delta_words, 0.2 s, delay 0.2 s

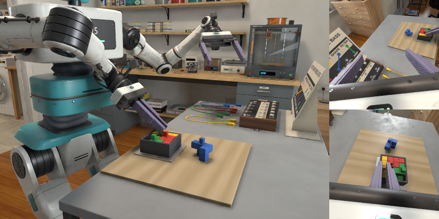R -7 262 748, 71 63 -32, -41 0 -91, 11. L 245 82 1042, 16 56 -82, -99 6 -15, 128. Base. Camera 336, 0 27 96, 100 -1 0

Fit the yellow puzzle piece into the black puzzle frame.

R down 1 tipaway 0 open 15 L right 0 B500500500
